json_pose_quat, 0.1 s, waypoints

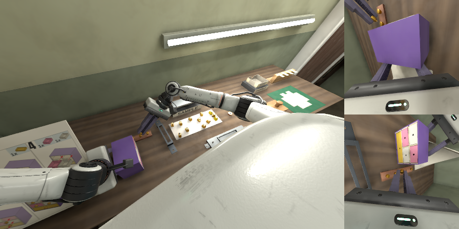R 474 -85 64, -1 74 -67, 32 64 70, 12. L 416 70 47, 51 -7 -85, -85 12 -52, 70. Base. Camera 135 -43 553, 54 -36 -76, -55 -84 0
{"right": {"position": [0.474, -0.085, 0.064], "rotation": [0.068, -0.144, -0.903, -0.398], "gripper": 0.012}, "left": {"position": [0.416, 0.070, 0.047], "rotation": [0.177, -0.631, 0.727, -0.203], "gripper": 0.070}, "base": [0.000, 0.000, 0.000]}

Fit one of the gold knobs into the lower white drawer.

{"right": {"position": [0.449, -0.086, 0.064], "rotation": [0.176, -0.374, -0.815, -0.406], "gripper": 0.000}, "left": {"rotation": [0.178, -0.628, 0.729, -0.208]}}
